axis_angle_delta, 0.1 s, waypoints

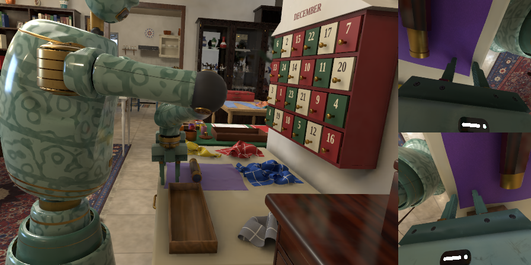R 364 -33 761, 5 0 -100, 100 1 5, 35. L 369 156 761, 3 0 -100, -100 0 -3, 36. Base. Camera 342 -908 1118, 12 97 -21, 99 -11 6

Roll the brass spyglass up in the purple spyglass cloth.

right position: 0.9 0.0 -0.2; rotation: -0.52 -0.85 0.05 0.3; gripper: 3.2
left position: 1.0 0.0 -0.2; rotation: -0.06 -1.00 0.03 1.1; gripper: 3.3
base: 0.0 0.0 0.0
